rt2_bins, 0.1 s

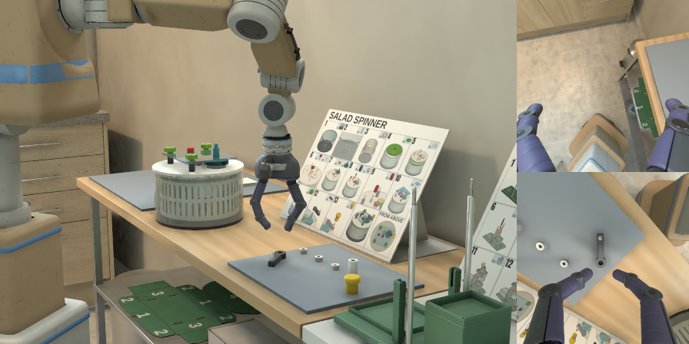R 185 -550 83, 1 0 -100, -1 100 0, 29, tips 0 -23 146, 0 22 147. L 419 271 252, 34 31 -89, 67 -74 0, 126, tips 0 95 133, 0 -94 134. Base. Camera -1197 -1069 500, 91 37 -21, 37 -93 -1

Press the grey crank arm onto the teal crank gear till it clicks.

0 127 127 128 128 128 129 195 128 128 128 128 128 128 128 128 128 128 128 128 0 128 128 128 128 128 128 128 128 128
